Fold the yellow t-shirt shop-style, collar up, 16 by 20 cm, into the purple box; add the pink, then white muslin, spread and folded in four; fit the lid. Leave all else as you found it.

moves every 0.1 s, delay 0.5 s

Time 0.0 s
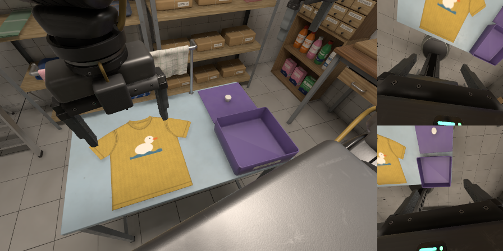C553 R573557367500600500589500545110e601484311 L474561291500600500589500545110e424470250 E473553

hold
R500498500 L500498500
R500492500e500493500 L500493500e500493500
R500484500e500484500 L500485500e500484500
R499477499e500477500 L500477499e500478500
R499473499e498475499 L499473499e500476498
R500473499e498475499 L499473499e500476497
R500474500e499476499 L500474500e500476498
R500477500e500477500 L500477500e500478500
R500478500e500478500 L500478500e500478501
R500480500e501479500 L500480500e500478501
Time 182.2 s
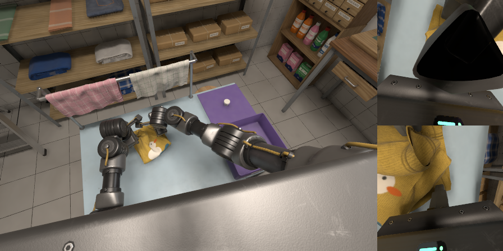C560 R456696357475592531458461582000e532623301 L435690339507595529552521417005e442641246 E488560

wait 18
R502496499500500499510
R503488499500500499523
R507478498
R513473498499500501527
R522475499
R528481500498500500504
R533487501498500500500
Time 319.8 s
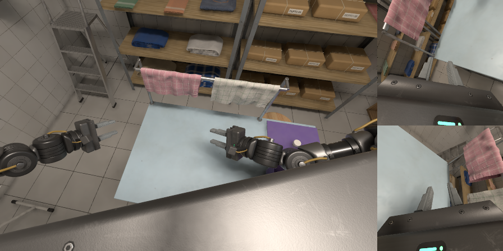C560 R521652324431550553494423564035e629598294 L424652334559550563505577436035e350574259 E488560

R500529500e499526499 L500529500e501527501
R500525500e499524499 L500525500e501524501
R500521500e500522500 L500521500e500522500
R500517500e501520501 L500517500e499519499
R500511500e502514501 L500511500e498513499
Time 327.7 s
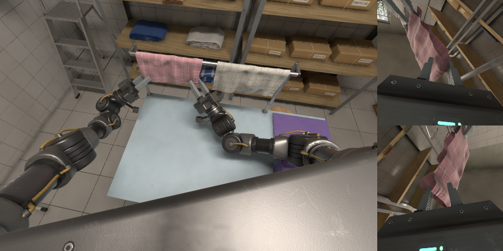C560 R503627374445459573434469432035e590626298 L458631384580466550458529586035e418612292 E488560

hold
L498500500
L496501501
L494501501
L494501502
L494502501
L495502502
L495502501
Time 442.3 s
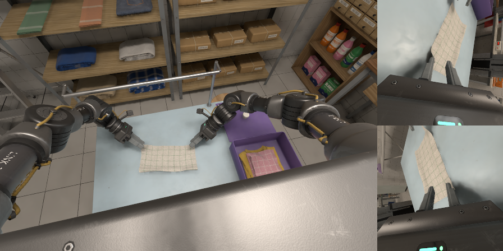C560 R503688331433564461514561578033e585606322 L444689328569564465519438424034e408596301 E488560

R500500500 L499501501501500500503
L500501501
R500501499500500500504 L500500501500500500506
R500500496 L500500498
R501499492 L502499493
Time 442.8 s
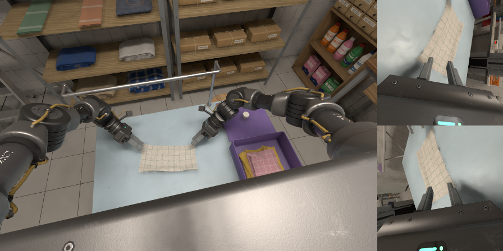C560 R504687332433564461514561578036e586605322 L445688327569563463518436425034e407595301 E488560

R504498487 L503499486
R504497484 L505497480
R502496486502497500500 L506496477500498502500
R498495492504492501500 L507495479500495504500
R495496497505488501500 L507496484501493505500
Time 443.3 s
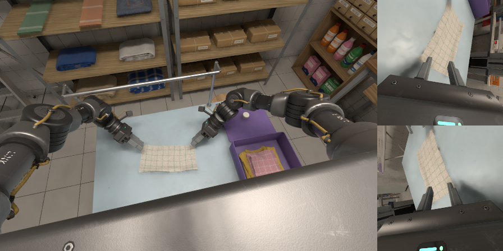C560 R504687331433564461514561578040e587605321 L445689326569563463518436425040e406596301 E488560

R493497500506486501500 L508497489501491506500
R494498499507485501500 L508497493501490506500
R495497499507485501500 L508497494501491506500
R495498498507485501500 L508497495501491506500
R494498499507485501500 L507498496500491506500
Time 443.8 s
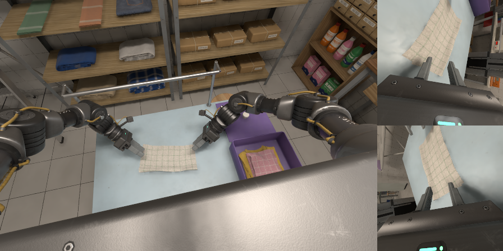C560 R504685326436565459508559581040e589605321 L447687317568565466524437426040e389594294 E488560

R494499499508485501500 L506499497500490506500
R494498500508485501500 L507498498501490506500
R494499499507485501500 L507499498501491507500
R494499499507485501500 L507499498501491507500
R494499499507485501500 L506499498501491507500
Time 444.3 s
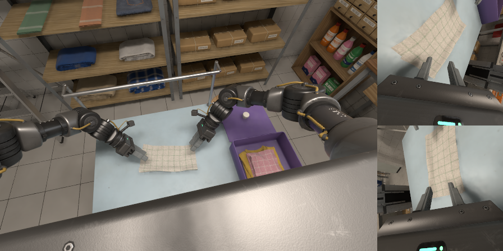C560 R501684325446569452486549586040e579600327 L451686313565573479542442430040e380595286 E488560

R494499500507485501500 L507499498501491506500
R494499500507486501500 L507499499501491506500
R493499500507486501500 L507499498500490506500
R493499500507485501500 L507499498500490507500
R493500500507485501500 L508500498501490507500
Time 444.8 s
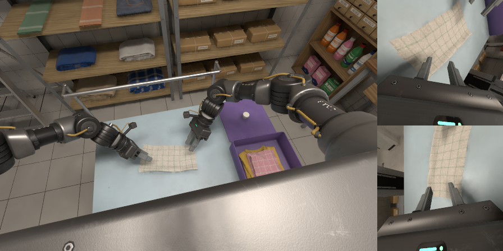C560 R498684325458575449462537585040e569596331 L455685312558581490560449438040e377596282 E488560

R492500500507485501500 L508500498501491507500
R492500500508485501500 L508500497501491507500e507502506
R492500501508485501500 L508499497501490507500
R491501501507485501500 L509500497501490507500
R490500501507485501500 L509501496501490507500
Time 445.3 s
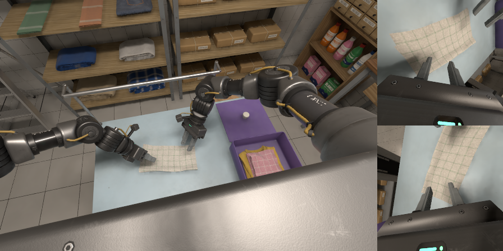C560 R495683325470580449440526576040e559592334 L458685312549587500575458449040e377598281 E488560

R490501501507486501500 L509501496501490507500
R490501501507485501500e478489500 L510501496501490507500
R489502502507485501500 L510501497501491507500
R488502502508485502500 L510502497501491507500
R489502502508485502500 L510502497500491507500
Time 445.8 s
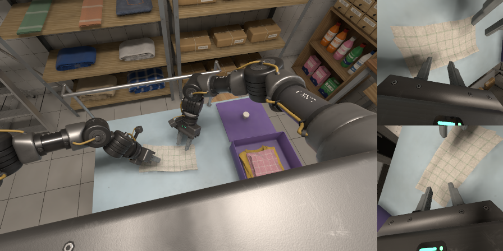C560 R491683325481586453421516560040e548588335 L462685310538592509587468462040e382600284 E488560

R489502502507485501500 L511502496500490507500
R489503502507485501500 L511501497501490507500
R488503502507485501500 L510502497501491507500
R488503502508486501500 L509503497501491507500
R488504503508486501500 L510504497500491507500
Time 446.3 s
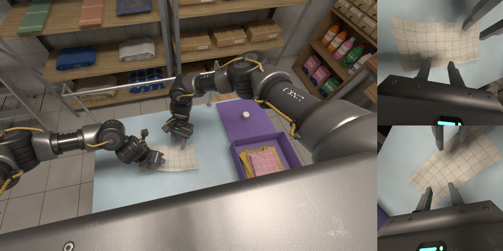C560 R485684326490591460408507539040e538583335 L467685309524596516595480477040e392603289 E488560

R488506503507485501500 L510504497501490507500
R489510502506486501500 L509507497501491506500
R491514501506489501500 L507513497500493505500
R494516501504493501500 L504515498500496504500e518505500
R497513501e495513491 L502513499500498502500
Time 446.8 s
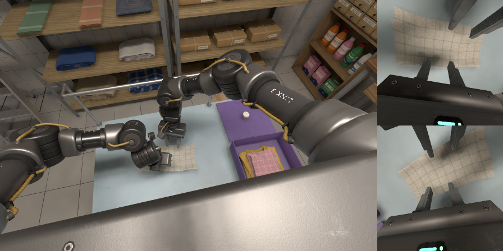C560 R479686327498596471401502515040e527581332 L472687307510598520599491493040e406606294 E488560

R499508501 L501508500
R501504500 L500504500
hold
hold
R500500499
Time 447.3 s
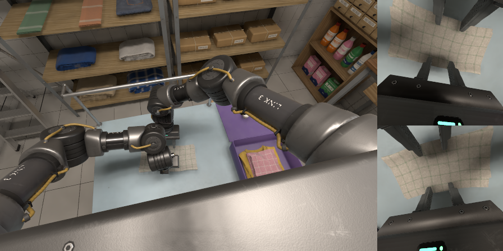C560 R475692328501598479400500495040e519585327 L476692306499598521600500505040e417609295 E488560

hold
hold
R500500499
hold
hold
hold
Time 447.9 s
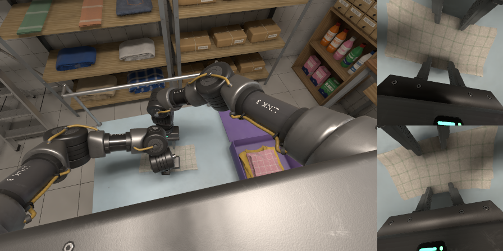C560 R475694328501598479400500496040e519586326 L476694306499598521600500505040e417609294 E488560

R500501500 L500501500
R500506499 L500506500
R500511499 L500511500
R500514498 L499514500
R499513499 L499512499
R499509498 L499509499
R500505499 L500504500
L500503501
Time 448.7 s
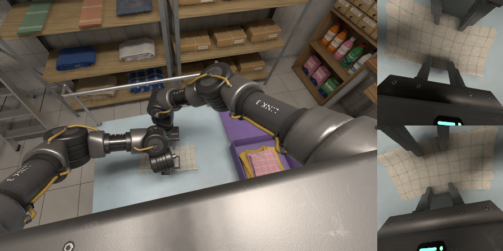C560 R475695328501598479400500496040e518588325 L476695306499598521600500505040e417610293 E488560

R501503499
R501502499
L500502500
R500502500
hold
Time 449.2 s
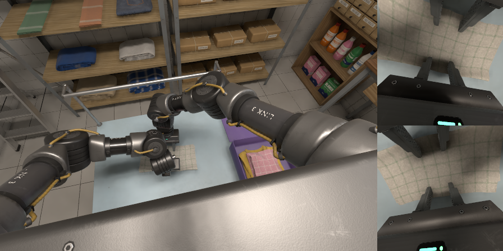C560 R474699328501598480400500496040e517591323 L476699306499598521600500505040e417612293 E488560

hold
L499502500500500500490
hold
hold
hold
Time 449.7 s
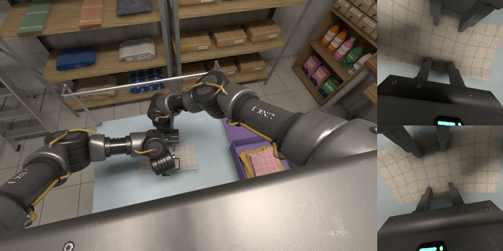C560 R474699327501598479400500496040e517590323 L476699306499598521600500505040e417612292 E488560

hold
hold
L500502501500500500490
hold
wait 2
L499503500500500500490
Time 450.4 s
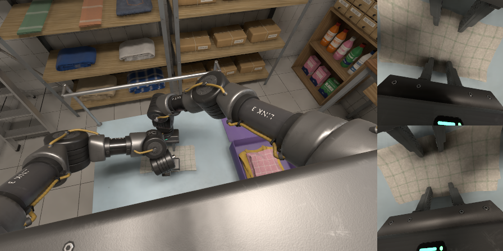C560 R474699327501598479400500496040e517590323 L476699306499598521600500505030e416612292 E488560

hold
L499502500500500500497
hold
hold
hold
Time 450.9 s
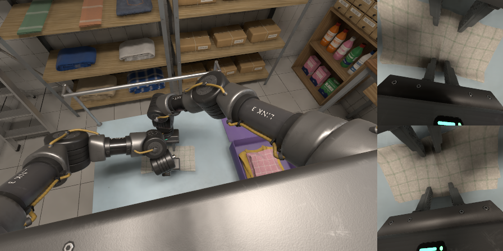C560 R474699327501598479400500496040e517590323 L476699306499598521600500505011e416612292 E488560

hold
L499503500
hold
hold
L499502500
hold
hold
hold
L499503500
hold
hold
L499502500
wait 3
L499503500
